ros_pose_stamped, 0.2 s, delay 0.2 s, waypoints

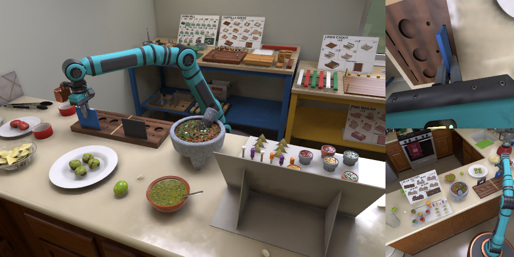R 821 -197 107, 0 0 -100, 93 37 0, 5. Base. Camera 1301 983 738, -60 -59 -54, -68 73 -5
pose: {position: {x: 0.8209, y: -0.1971, z: 0.1069}, orientation: {x: -0.561, y: -0.827, z: 0.000, w: 0.002}}
gripper: {position: 0.0051}
base: {forward: 0.0000, left: 0.0000, turn_left: 0.000}

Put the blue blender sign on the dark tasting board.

pose: {position: {x: 0.8220, y: -0.1958, z: 0.0981}, orientation: {x: -0.565, y: -0.825, z: 0.000, w: 0.001}}
gripper: {position: 0.0001}
base: {forward: -0.0004, left: -0.0002, turn_left: 0.000}
